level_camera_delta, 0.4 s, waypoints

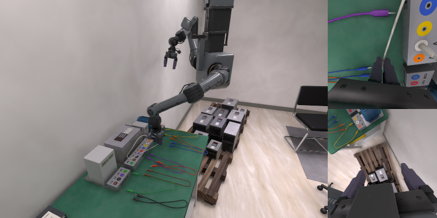R 42 334 1510, -16 98 -8, -74 -7 67, 94. L -50 772 1000, 11 98 15, -72 -2 69, 10. Base. Camera 817, -1 45 90, 100 2 0

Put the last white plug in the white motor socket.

R500500500 L480395468500532537490 B500500500
